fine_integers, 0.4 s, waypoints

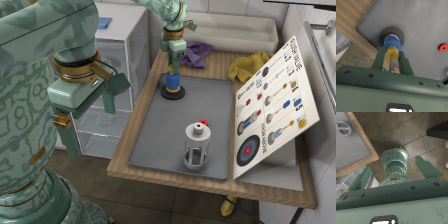R 407 -47 1124, 0 0 -100, 0 -100 0, 110. L 355 502 923, 1 1 -100, 72 -70 0, 32. Base. Camera 683 -359 1503, -28 70 -65, 93 38 0
40707,-4691,112398,-31399,-13,-11,11000,35546,50247,92308,-28864,-12240,-253,3248,0,0,0

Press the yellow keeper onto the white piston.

40892,-4497,112327,-31417,-13,12,11000,35567,50276,92013,-28868,-12274,-92,2197,4,-3,-1
